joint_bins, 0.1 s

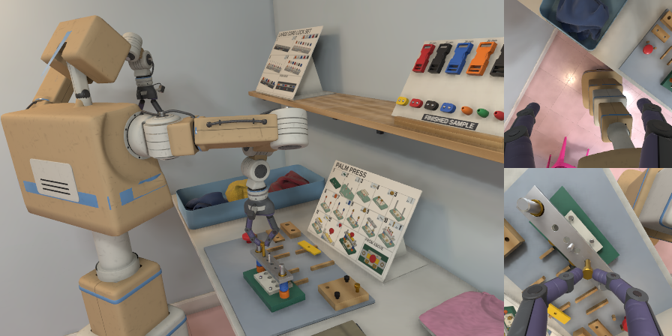R joints 91 63 -115 127 -70 -14 47, 264 -364 914, 0 0 -100, -24 97 0, 10, tips 0 -14 145, 0 13 146. L joints 139 12 -112 87 -84 48 -111, 377 159 1237, 0 0 -100, 0 -100 0, 126, tips 0 75 146, 0 -74 147. Torso joints 588. Base. Camera -624 -977 1497, 78 55 -30, 54 -83 -10

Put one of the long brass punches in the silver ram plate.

127 128 128 127 129 127 127 0 128 128 128 128 128 128 128 128 128 128 128 128 128 255 128 128 128 128 128 128 128 128 128 128
